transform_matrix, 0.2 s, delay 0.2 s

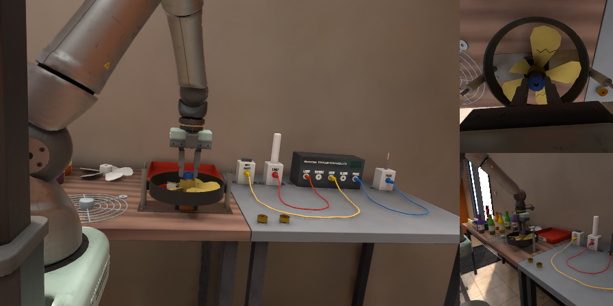R 404 -256 904, -1 0 -100, 3 -100 0, 28. Base. Camera -460 -207 1130, 97 -18 -18, -16 -98 9
matrix: 1.000 0.030 -0.006 0.404 0.030 -1.000 -0.003 -0.256 -0.006 0.003 -1.000 0.904; gripper: 0.028
base: 0.000 0.000 0.000

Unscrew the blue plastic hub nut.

matrix: 0.606 0.795 0.003 0.404 0.795 -0.606 0.003 -0.255 0.004 0.000 -1.000 0.904; gripper: 0.000
